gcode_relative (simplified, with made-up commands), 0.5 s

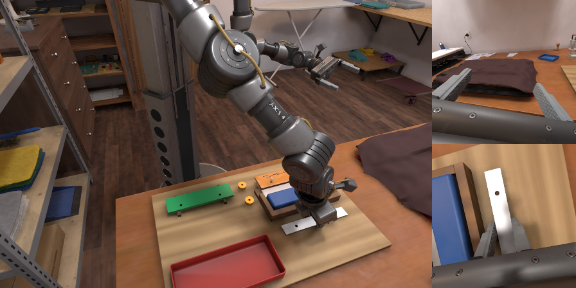R 606 -237 782, 22 28 -93, 78 -63 -1, 27. L 529 296 968, 93 -36 -7, -36 -86 -37, 110. Base. Camera 580 -706 1364, -42 65 -64, 84 54 0

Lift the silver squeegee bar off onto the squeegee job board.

T1 G91 G1 X0.2 Y0.1 Z-1.8 A-0.3 B-0.2 C0.0 S39.0
